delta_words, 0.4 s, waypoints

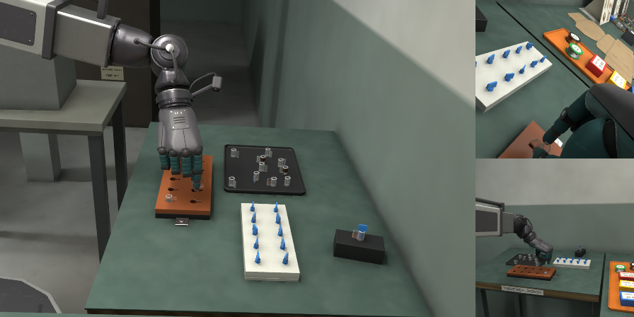R -56 434 732, 8 100 2, 22 0 -98, 0, tips 22 36 122, 22 59 122, 6 29 74, -8 26 66, -19 29 67. Base. Camera 495, 3 46 89, 100 -7 0

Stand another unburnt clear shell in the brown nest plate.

R left 6 down 8 near 10 cw 10 open 1t500503499i500497499m500500500r499500502l502500498 B500500500
